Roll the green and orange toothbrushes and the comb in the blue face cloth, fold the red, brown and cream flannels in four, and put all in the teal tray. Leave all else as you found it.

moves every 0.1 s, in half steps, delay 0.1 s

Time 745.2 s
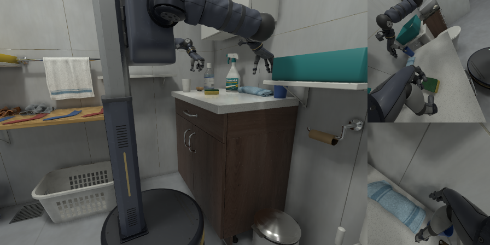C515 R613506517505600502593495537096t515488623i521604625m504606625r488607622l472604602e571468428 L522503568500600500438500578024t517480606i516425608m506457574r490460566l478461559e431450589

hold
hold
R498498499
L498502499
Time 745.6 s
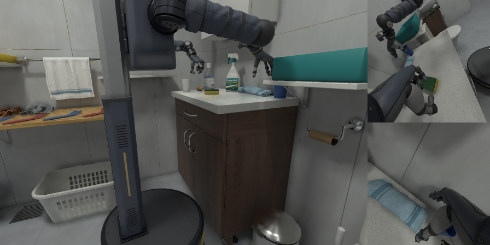C515 R614507517505600502593495537096t515488623i521604625m504606625r488607622l472604602e571469428 L522504568501600500438501578024t517480606i516425608m506457574r490460566l478461559e431452589

hold
hold
hold
hold
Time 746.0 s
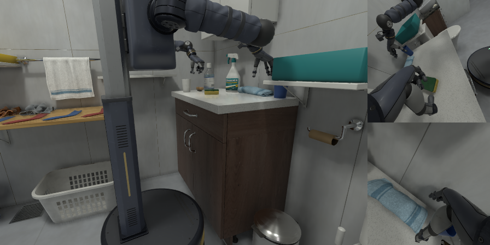C515 R614507517505600502593495537096t515488623i521604625m504606625r488607622l472604602e571469428 L522505568500600500438500578024t517480606i516425608m506457574r490460566l478461559e431452589

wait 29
R500502503t500504502i500497501m500495500r500495500l500497502
R499506509t500509503i500498501m500499501
R497514518t500504501m500497500r500498500l500498501
R499518526t500506501m500499500r500499500
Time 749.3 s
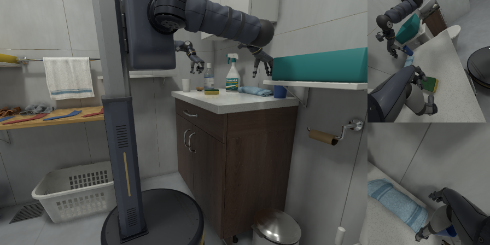C515 R613508518505600502593495537094t515493625i521602626m504604626r488602622l472601604e571470430 L522505568500600500438500578024t517480606i516425608m506457574r490460566l478461559e431452589

R498522533500502500500t500511502i500496501m500497500
R496526536t500498500i500499500m500499500
R494528535
R495528534i500502499
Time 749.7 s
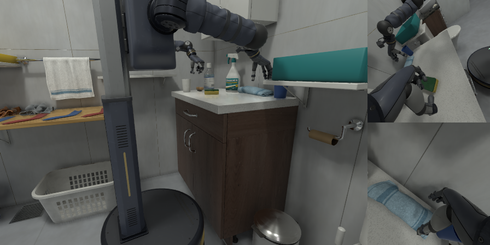C515 R613514526504600502593495537088t515497626i521599626m504601626r488602622l472601604e567472438 L522505568500600500438500578024t517480606i516425608m506457574r490460566l478461559e431452589

R497532532t500497499
R498534530e483498534
R499534526500502500500e483492530
R499532522e485492531
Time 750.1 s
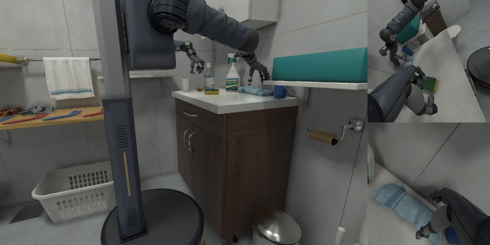C515 R612522533504600502593495536094t515492624i521601625m504601626r488602622l472601604e563471446 L522505568500600500438500578024t517480606i516425608m506457574r490460566l478461559e431451589

R497534518e487494525
R499528514e486500519
R500520510
R500512507
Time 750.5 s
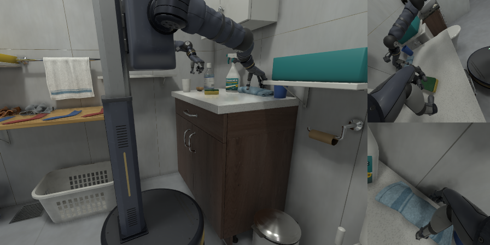C515 R612528537504600501593495536094t515492624i521601625m504601626r488602622l472601604e560471451 L522505568500600500438500578024t517480606i516425608m506457574r490460566l478461559e431451589

hold
hold
hold
R501502498
hold
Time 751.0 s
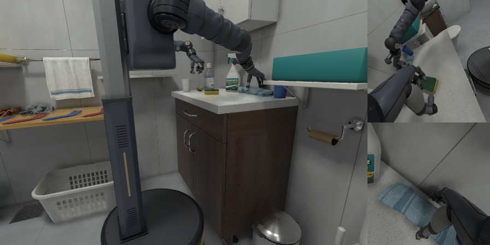C515 R612529537505600502593495536094t515492624i521601625m504601626r488602622l472601604e559472452 L522505568500600500438500578024t517480606i516425608m506457574r490460566l478461559e431451589

R500504500
R503508500
R503510500501500498500
R503510500
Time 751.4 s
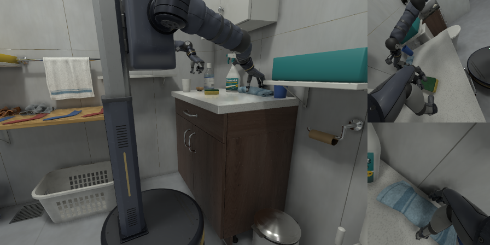C515 R612530537505600502593495536094t515492624i521601625m504601626r488602622l472601604e559473452 L522505568500600500438500578024t517480606i516425608m506457574r490460566l478461559e431451589

R503510500
R502510501
R500510500
R500510500
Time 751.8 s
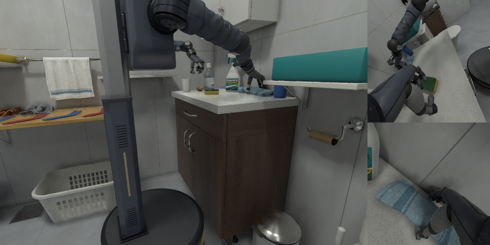C515 R613532537505600502593494536094t515492624i521601625m504601626r488602622l472601604e558474452 L522505568500600500438500578024t517480606i516425608m506457574r490460566l478461559e431451589

R500508500
hold
hold
Rt500502500i500498500m500499500r500499500l500502499
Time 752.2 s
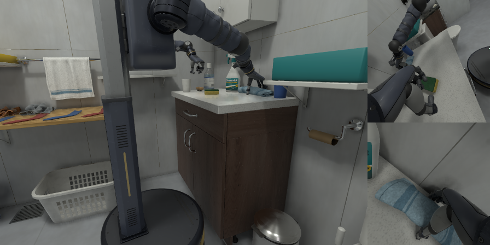C515 R613534537505600502593494536093t515493624i521600625m504601626r488602622l472602604e558474453 L522505568500600500438500578024t517480606i516425608m506457574r490460566l478461559e431451589

R498500499t500504501i500498501r500495500l500496502
R498500499500500503500t500508502i500496501m500498500
Rt500505500i500495500m500496500r500495500l500497501
Rt500502499i500497499m500496499r500497500
Ri500498499m500495500r500495500l501497501
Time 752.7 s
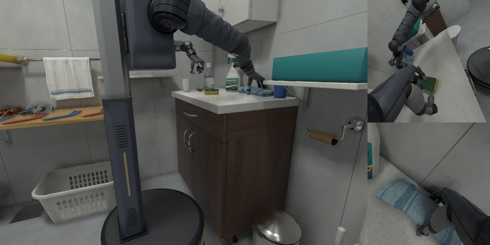C515 R612534537504600502593496536082t515499625i521595625m504597625r488595622l472598605e558474453 L522505568500600500438500578024t517480606i516425608m506457574r490460566l478461559e431451589

Rt500502500i500497500m500495500l501495503
R498500499499500502500i500498500m500498500r500495500l501493503
Rt500508501i500496501m500498500r500496500
Rt500509500i500496500l500497501
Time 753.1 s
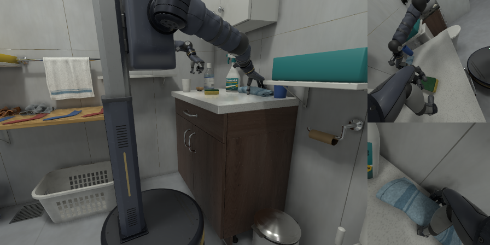C515 R612534537503600502593496536076t515502625i521592626m504593625r488590622l473591608e557474453 L522505568500600500438500578024t517480606i516425608m506457574r490460566l478461559e431451589

Rm500498500
Rt500505500i500497500m500498500r500498500l500498501
R498500499499500502500t500505500i500495500m500495500r500496500l500496501
Rt500505500m500495500r500495500l500495501
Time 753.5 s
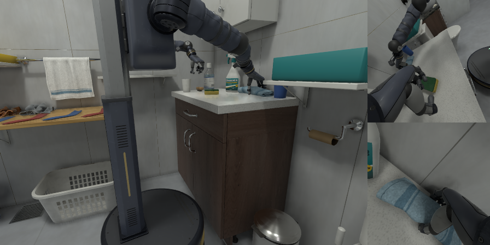C515 R612534537503600501593497536064t515510625i520587626m504591625r488587622l473589609e557474453 L522505568500600500438500578024t517480606i516425608m506457574r490460566l478461559e431451589

Rt500505500i500496500m500496500r500496500l500496500
Rt500505499i500496500m500496500r500495500l500496500
Rt500505499i500495500m500495500r500495500l500496500
R501502498499500502500t500506499i500495500m500495500r500495500l500496500
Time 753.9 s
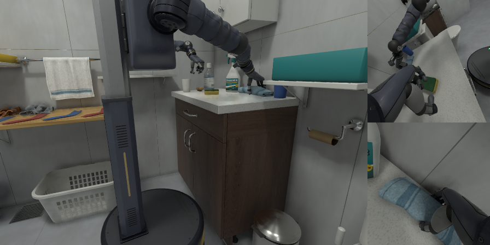C515 R612534537502600501593497536052t515516624i520581626m504585625r488581622l473583609e557474453 L522505568500600500438500578024t517480606i516425608m506457574r490460566l478461559e431451589

R498502499t500506499i500495499m500495499r500495500l500495500
Rt500506499i500495499m500495499r500495500l500495500
Rt500505500i500495500m500495500r500495500l500495500
R501500498500500503500t500505500i500496500m500496500r500495500l500496500
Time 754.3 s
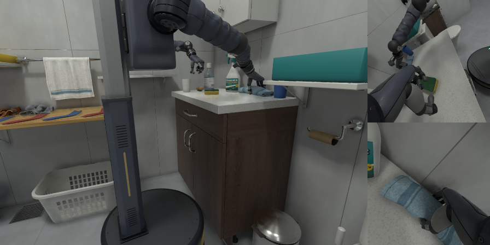C515 R612534537502600501593498536040t516522623i520575625m504578624r488575622l472577609e557474454 L522505568500600500438500578024t517480606i516425608m506457574r490460566l478461559e431451589

Ri500496500m500496500l500496500
Rt500505499i500496499m500496500r500496500l500496500
R498500499t500505499i501496500r500496500l500496500
Rt500505499m500497500
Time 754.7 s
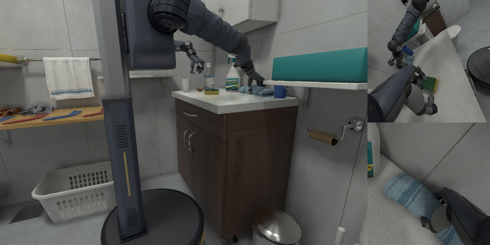C515 R612534537501600501593499536033t516524623i521571625m504573625r488570622l472573609e557474454 L522505568500600500438500578024t517480606i516425608m506457574r490460566l478461559e431451589

Rt500505499i500497500r500497500l500497500
Ri500496499m500498500l500497500
Rr500498500
Rt499502500i500498500l500498500
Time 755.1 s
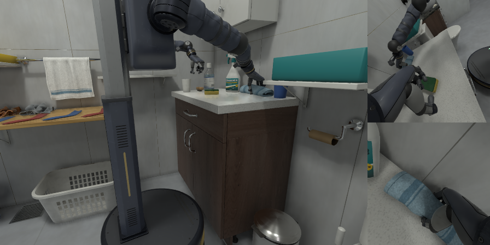C515 R612534537501600501593499536029t516526623i521569624m504571625r488568622l472570609e557474453 L522505568500600500438500578024t517480606i516425608m506457574r490460566l478461559e431451589

Rt499500500i500500501
Rt499500501l500498500
Rr500499500
Rt500500501l500498500
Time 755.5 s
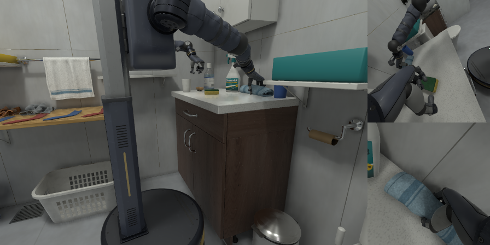C515 R612534537501600501593499536032t515524624i521570625m504571625r488567622l472569609e557474453 L522505568500600500438500578024t517480606i516425608m506457574r490460566l478461559e431451589

Rt500501500r500498500l500498500
Rm500499501
hold
R500498500t500501500r500502500l500501500
Rt500502500i500499500r499500500l500499500
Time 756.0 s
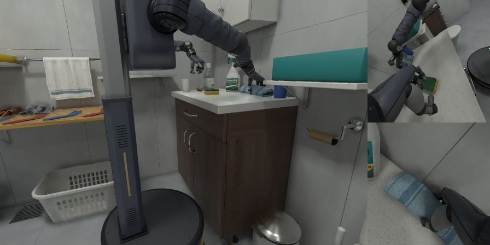C515 R612534537501600501593499536032t516523624i521570625m504570626r488565622l472568610e557474453 L522505568500600500438500578024t517480606i516425608m506457574r490460566l478461559e431451589

Rt500508498i500496499m500498499r500499500l500498500
Rt500513497i500493499m500497499
Rt500514497m500497499
R500498500r500499500
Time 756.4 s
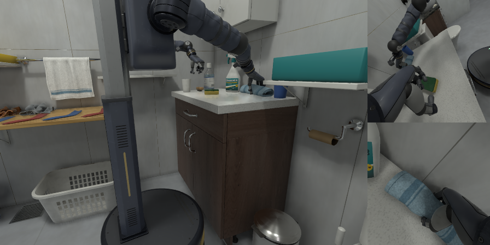C515 R612534537501600501593499536025t516527624i521567625m504568625r488565622l472567610e557474453 L522505568500600500438500578024t517480606i516425608m506457574r490460566l478461559e431451589

Ri500495499m500498500l500498500
Rt500510498r500498500
Ri500495499l500497500
R500498500t500511498i500495499m500499500
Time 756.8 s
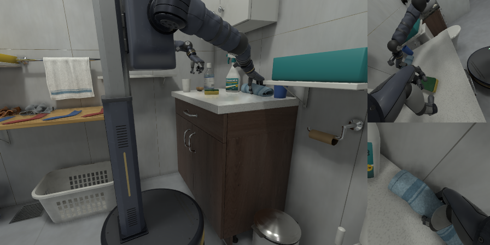C515 R612534537501600501593499536022t516529624i521565625m504566625r488564622l472567610e557474454 L522505568500600500438500578024t517480606i516425608m506457574r490460566l478461559e431451589

Rt500511497m500499499r500499500
Ri500495499m500498499
R501498498t500512497i500495499r500499500l500497499
hold
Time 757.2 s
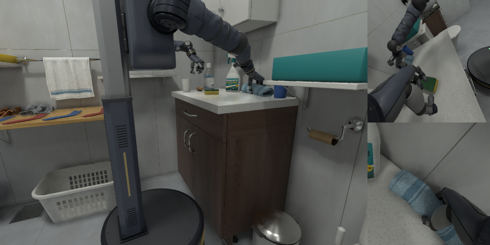C515 R612534537501600501593499536021t516529624i521565624m504565624r488562622l472566610e557474453 L522505568500600500438500578024t517480606i516425608m506457574r490460566l478461559e431451589

hold
R498498499l500499500
hold
hold
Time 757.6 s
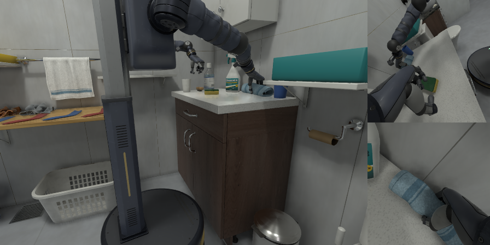C515 R612533537501600501593499536020t516529624i521564624m504564624r488562622l472565609e558474453 L522505568500600500438500578024t517480606i516425608m506457574r490460566l478461559e431451589

R500500500
hold
hold
hold
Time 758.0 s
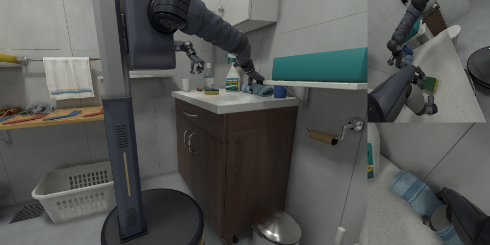C515 R612534537501600501593499536020t516529624i521564624m504564624r488562622l473565609e557474453 L522505568500600500438500578024t517480606i516425608m506457574r490460566l478461559e431451589

hold
R500498500
R498494499
R498488499
R498486499500500497500
R497482498500498497500
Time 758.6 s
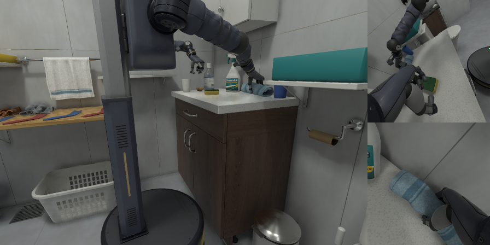C515 R611532537501600501593499536020t516529624i521564624m504564624r488562622l473565609e558473452 L522505568500600500438500578024t517480606i516425608m506457574r490460566l478461559e431451589

R494480498
R497478498500498500500
R497480498501498498500
R496482499501498498500
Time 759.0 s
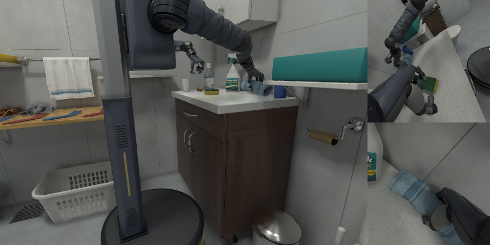C515 R611528537502600501593497537020t516529624i521564624m505564624r488562622l473565609e560472450 L522505568500600500438500578024t517480606i516425608m506457574r490460566l478461559e431451589

R498484499500498500500
R498488499
R498492499
hold
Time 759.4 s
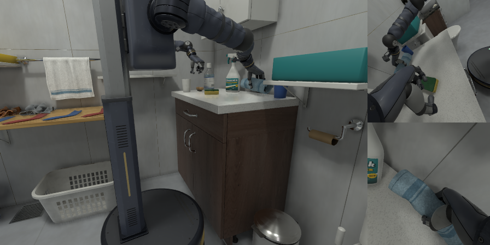C515 R610525536503600501592497538020t516529624i521564624m505564624r488562622l472565609e561471449 L522505568500600500438500578024t517480606i516425608m506457574r490460566l478461559e431451589

hold
hold
hold
hold
